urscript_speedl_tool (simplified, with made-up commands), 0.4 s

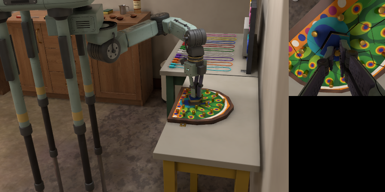R 185 644 1320, 0 100 0, 81 -1 59, 9. Base. Camera 707, -2 44 90, 100 5 0

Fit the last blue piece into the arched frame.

speedl(in_tool([0.000, -0.004, 0.022, 0.00, 0.00, 0.03]), a=5)
rq_move(255)
set_base([0.000, 0.000, 0.000])
